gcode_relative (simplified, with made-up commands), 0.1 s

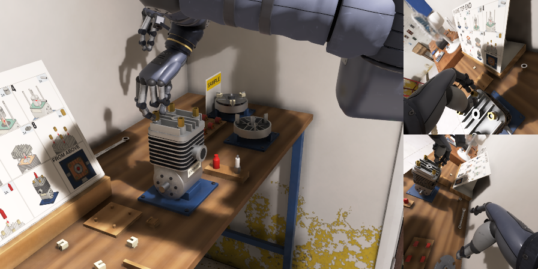R 600 -326 1093, 0 0 -100, 48 88 0, 96, tips 15 -12 123, 24 104 125, 7 106 125, -10 40 66, -21 39 59. L 506 -2 1020, 0 0 -100, -54 -84 0, 18, tips 15 -31 124, 24 -63 125, 6 -63 126, -10 -40 66, -22 -39 60. Base. Camera 176 841 1380, 24 -88 -42, -97 -25 -1

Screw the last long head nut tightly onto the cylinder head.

T2 G91 G1 X0.0 Y0.0 Z0.0 A0.0 B0.0 C0.0 S15.0
T2 M100 (thumb) 0.0 -2.4 -0.1
T2 M100 (index) -1.0 1.0 0.0
T2 M100 (middle) 1.0 3.0 -1.0
